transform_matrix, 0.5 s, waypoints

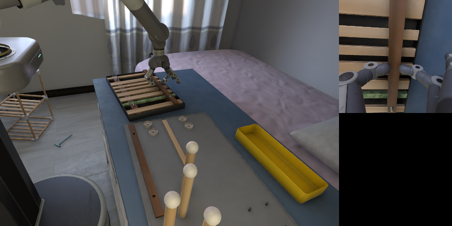R 652 352 824, 5 1 -100, 97 23 5, 18, tips 0 -24 159, 30 111 168, 0 17 161, -30 111 167. Base. Camera 406 -676 1366, 25 78 -57, 96 -25 7
matrix: -0.227 0.973 0.050 0.652 0.974 0.227 0.008 0.352 -0.004 0.050 -0.999 0.824; gripper: 0.018; thumb: 0.000 -0.024 0.159; index: 0.030 0.111 0.168; middle: 0.000 0.017 0.161; ring: -0.030 0.111 0.167
base: 0.000 0.000 0.000

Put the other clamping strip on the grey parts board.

matrix: -0.218 0.975 0.050 0.651 0.976 0.218 0.007 0.352 -0.004 0.050 -0.999 0.846; gripper: 0.003; thumb: 0.000 -0.021 0.157; middle: 0.000 0.013 0.159; ring: -0.030 0.110 0.168
